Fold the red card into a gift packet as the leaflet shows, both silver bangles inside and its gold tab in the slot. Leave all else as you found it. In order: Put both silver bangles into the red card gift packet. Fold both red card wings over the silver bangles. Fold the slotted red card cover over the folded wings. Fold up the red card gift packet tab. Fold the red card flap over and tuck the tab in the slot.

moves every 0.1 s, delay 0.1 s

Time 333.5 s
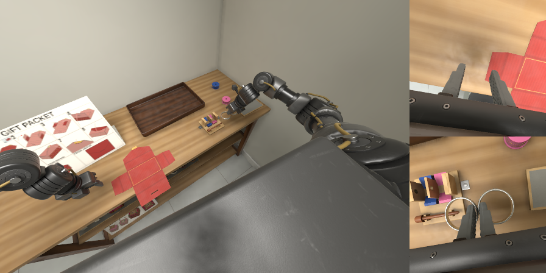C557 R536655394475591533580500560008e602595334 L381656283488598515582501557043e350560235

hold
hold
R497499497 L499499499500500500497
R482499486e495500503 L494498495499500500500
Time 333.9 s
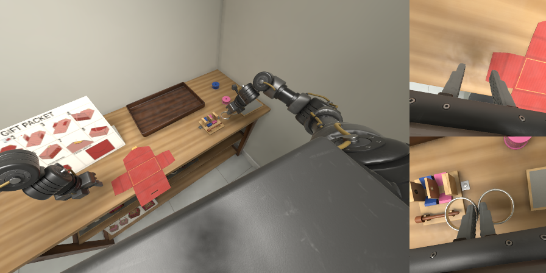C557 R536655394475591533580500560008e602595334 L381656283488598515582501557043e350560235

R465499473e489497509 L489497492498499499500
R456499467e483493515 L491498494
R456499466e478490518
R456500467e473490519 L499500500
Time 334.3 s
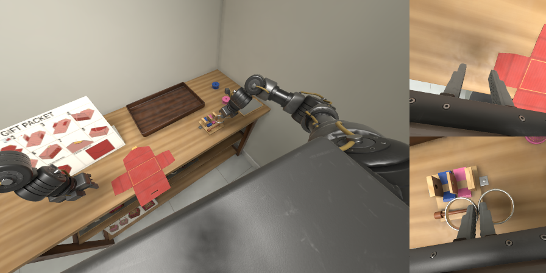C557 R524654384475591534580500560008e597594338 L378655281489598513582502558040e349559232

R457500467e467489520
R458500467500501500500e462487521
R456499466e455486521
R455499466e450482521 L500500499
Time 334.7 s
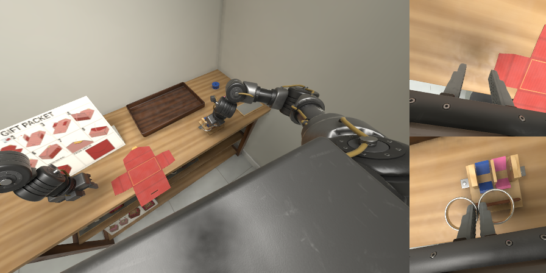C557 R505654370475591534580500560008e583589346 L377655281489598513582502558040e348559231

R456500466e445480518
R457500466e439479514
R457500466e436477510
R458499467499501500500e433475504
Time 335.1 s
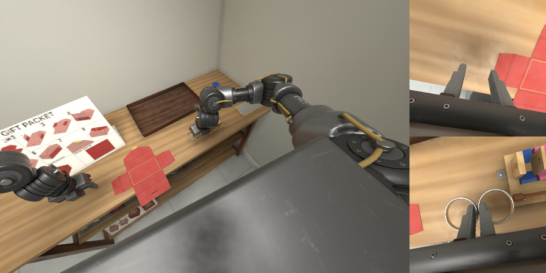C557 R487655355475591534580500559008e560581353 L378655281489598513582502558040e349559231

R457499466e430473498
R456500466e428472491
R456499466e429470485
R457499467e435477479
